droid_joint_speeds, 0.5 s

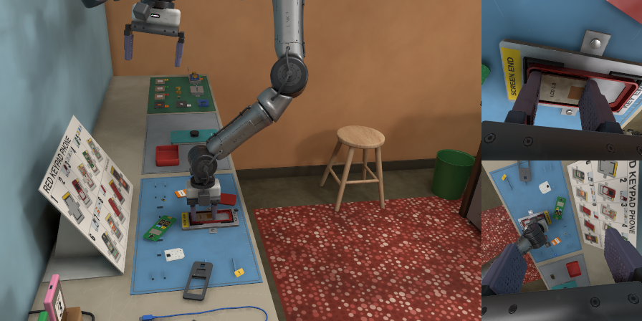R joints 72 -11 -74 69 -125 100 41, 527 168 517, 20 -3 -98, 52 -84 13, 94. L joints 23 22 -69 60 36 -54 -97, 384 192 25, 1 1 -100, -61 79 0, 47. Torso joints 680. Base. Camera 1257 779 771, -78 -42 -48, -48 88 2

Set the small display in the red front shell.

[0.00, 0.00, 0.00, 0.00, 0.00, 0.00, 0.00, 0.00, 0.00, 0.01, 0.00, 0.03, 0.00, -0.02, 0.01, 0.34, 0.000, 0.000, 0.000, 0.000]
